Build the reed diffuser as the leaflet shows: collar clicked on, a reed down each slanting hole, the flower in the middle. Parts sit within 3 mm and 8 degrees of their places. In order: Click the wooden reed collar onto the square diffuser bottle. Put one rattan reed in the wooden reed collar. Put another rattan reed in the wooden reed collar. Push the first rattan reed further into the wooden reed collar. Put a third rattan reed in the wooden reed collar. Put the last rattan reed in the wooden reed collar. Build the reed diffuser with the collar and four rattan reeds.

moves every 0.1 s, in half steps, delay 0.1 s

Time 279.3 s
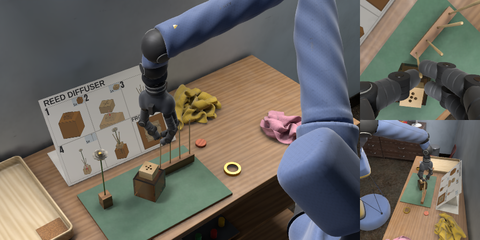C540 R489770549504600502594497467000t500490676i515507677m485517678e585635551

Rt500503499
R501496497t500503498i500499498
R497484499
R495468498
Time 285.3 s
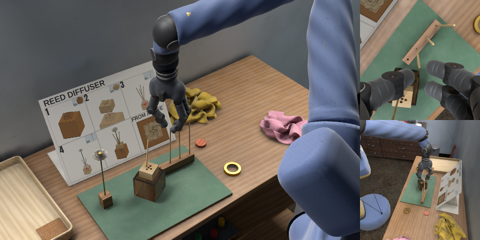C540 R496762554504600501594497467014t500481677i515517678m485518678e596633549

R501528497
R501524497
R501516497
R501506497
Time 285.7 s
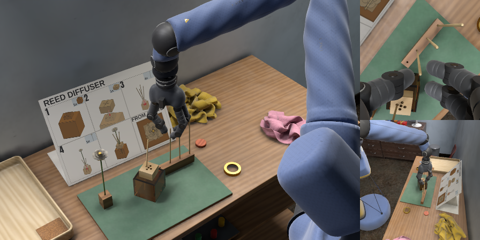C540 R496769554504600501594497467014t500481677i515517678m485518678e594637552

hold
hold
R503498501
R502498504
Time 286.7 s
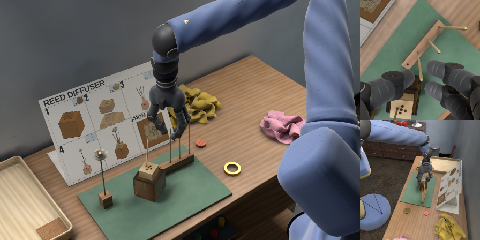C540 R496770555504600501594497467014t500482677i515517678m485518678e594637552

Ri500492499
hold
hold
hold
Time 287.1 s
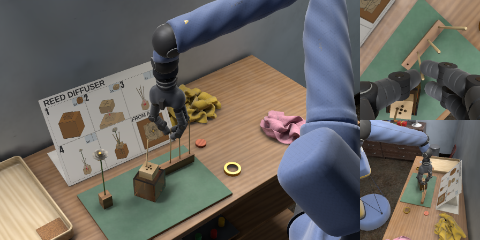C540 R496770555504600501594497467001t500490676i515509677m485518678e594637552

hold
hold
hold
Rt500491501i500509501
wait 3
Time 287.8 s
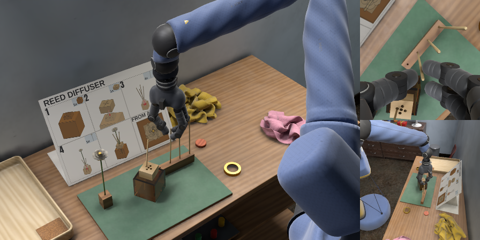C540 R496770555504600501594497467012t500483677i515516678m485518678e594637552

hold
hold
R503496492
R506496489
R505496491
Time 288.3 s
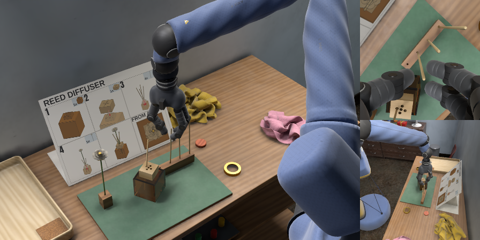C540 R497770554504600501594497467014t500481677i515517678m485518678e594637552

hold
R501498497
hold
Rt500509499i500491499
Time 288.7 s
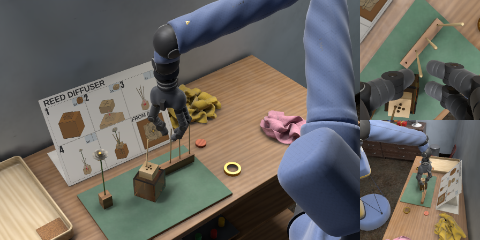C540 R497770554504600501594497467014t500481677i515517678m485518678e594637552

hold
hold
hold
hold
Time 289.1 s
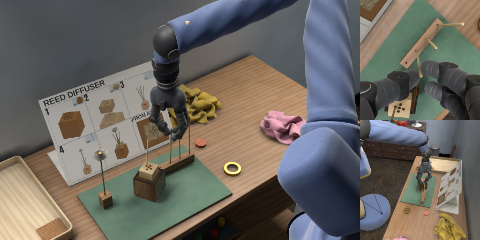C540 R497770554504600501594497467002t500489676i515509677m485518678e594637552

Rt500501500i500498499
Rt500502499i500497498
Ri500496498
Rt500503498i500496498
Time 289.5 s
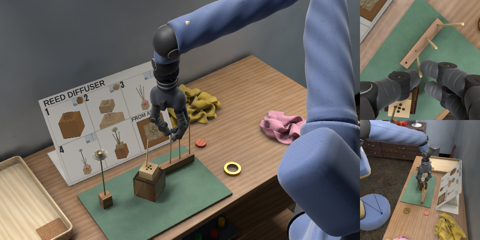C540 R497770554504600501594497467001t500490676i515508677m485518678e594637552

hold
Rt500502499i500496499
hold
hold
R497486499
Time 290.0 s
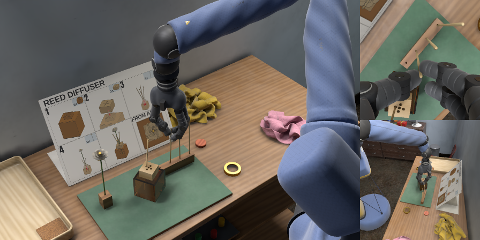C540 R497770554504600501594497467000t500490675i515508677m485518678e594637552

R495472502
R496452502
R499436498
R501426493
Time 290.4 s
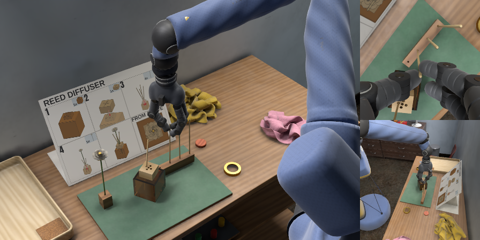C540 R496763555504600501594497466000t500490675i515508677m485518678e596633549

R501422487501500502500
R499420468502500504500
R496420447502500505500
R493424431506500508500
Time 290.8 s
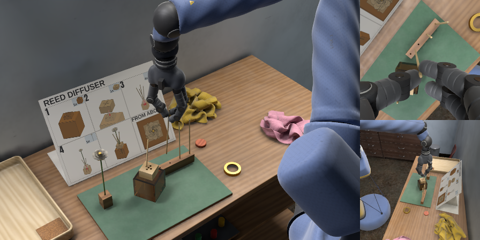C540 R495748552502600501594499467000t500490675i515508677m485518678e600627544

R491436423504500509500
R490460419504500509500
R490484424504500509500
R493506450501500506500
